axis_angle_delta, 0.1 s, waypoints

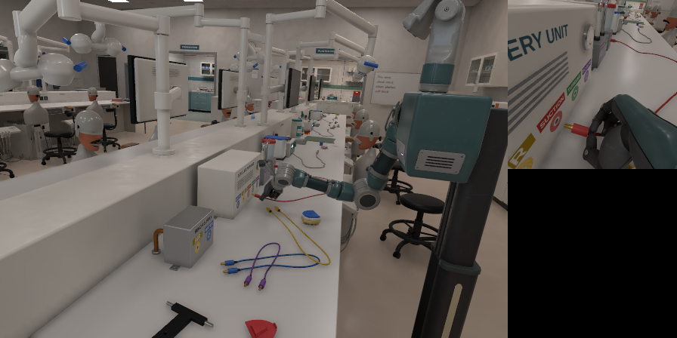R 580 -282 889, 51 0 -86, 1 -100 0, 0, tips 17 36 106, 19 53 109, 7 45 66, -10 41 59, -21 41 53. Base. Camera 279 959 1385, 26 -93 -27, -96 -28 6

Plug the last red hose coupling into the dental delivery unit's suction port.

position: 0.8 -0.1 0.0; rotation: 0.50 0.82 0.28 0.1; gripper: 0.0; thumb: 0.0 0.4 -0.2; index: 0.1 -0.4 -0.2; middle: 0.0 0.0 0.0; ring: 0.0 0.0 0.0; little: 0.0 0.0 0.0
base: 0.0 0.0 0.0
